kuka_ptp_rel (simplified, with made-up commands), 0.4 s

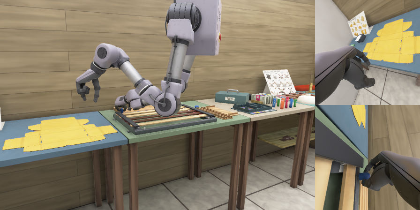R joints 12 -3 59 -71 -31 30, 582 -321 52, 21 -67 -71, 98 14 15, 7, tips 15 30 124, 22 61 125, 5 45 63, -12 43 56, -28 40 51. L joints 1 11 134 9 -97 8, 429 299 259, 0 0 -100, -100 -1 0, 26, tips 15 -18 124, 23 -75 125, 5 -43 74, -11 -40 66, -27 -38 59. Torso joints 731. Base. Camera -161 1171 462, 29 -93 -22, -95 -30 0

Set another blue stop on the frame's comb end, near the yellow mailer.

R: PTP_REL {A1 0.26, A2 0.22, A3 -1.11, A4 -1.13, A5 0.37, A6 1.54}
R: GRIP(0.0)
L: GRIP(26.1)
